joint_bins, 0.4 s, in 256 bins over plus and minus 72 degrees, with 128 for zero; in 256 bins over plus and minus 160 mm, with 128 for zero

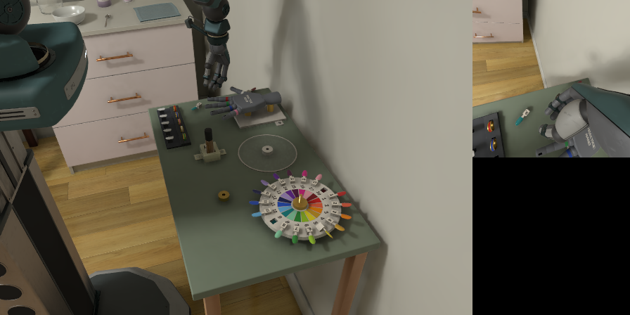R joints -47 71 70 38 5, 424 423 892, -43 -40 -81, 60 55 -59, 20, tips 15 29 124, 21 64 125, 4 64 125. Torso joints 824. Base. Camera 374 -697 1517, 9 76 -64, 99 -13 -2

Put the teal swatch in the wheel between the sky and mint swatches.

128 134 122 130 132 53 128 128 128 128 128 128 128 128 128 128 128 128 128
